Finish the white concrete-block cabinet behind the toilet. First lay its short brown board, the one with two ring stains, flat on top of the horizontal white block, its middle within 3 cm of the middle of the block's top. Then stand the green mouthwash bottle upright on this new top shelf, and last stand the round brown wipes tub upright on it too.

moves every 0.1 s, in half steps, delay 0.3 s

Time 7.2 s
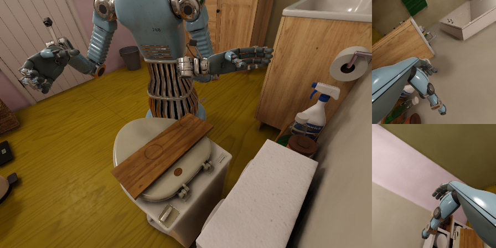C543 R410542363594489466467508406108t516523626i525655627m507655627r489656622l472656603e369592473 L556559386556486419418500443108t516477626i525345627m507345627r489344622l472344603e527602457

hold
Ri499500500m500498500
Ri497500500m499478502r500488503l500497502
Ri494500500m498444491r499453501l502470515
Ri493500500m500427472r500421478l507429508
Ri494500500m502439455r501424450l509413473
Rr501456452l505439449
Rr502486472l502476457
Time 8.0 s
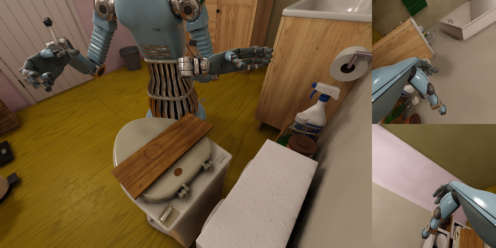C543 R410542363594489466467508406096t516523626i520655627m505615625r488625626l473638614e369592473 L556559386556486419418500443108t516477626i525345627m507345627r489344622l472344603e527602457

Rt500500499m500498494r501498495l501496480
Rt500499499r501499497l502500496
R493506504504500499500t500507501i500489500r500499497l501500494 L500504502502502500500t500492501i500511500m500511500r500511500l500506503
R477518509510500500500t500510500i500488500 L503514503504508501500t500490502i500512500m500512500r500512500l500509503e499498533
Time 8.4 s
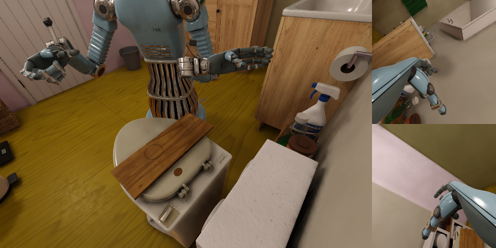C543 R410542363594489466467509406073t516523627i516655627m507569584r489564575l479561572e369592473 L556559386556486419418500443108t516477626i525345627m507345627r489344622l472344603e527602457

R460532513518502500500i500488500 L506524507507516503500t500489500i500512500m500512500r500512500l500511502e494496557
R446546514525502501500 L508534508509520504500t500489500i500512500m500512500r500512500l500512500e502488573
R441562509531502501500i500495500 L509540510511524504500t500489500i500512500m500512500r500512500l500511499e518476580
R444574498533504501500 L509544510513526503500i500512500m500512500r500512500l500511499e536466584
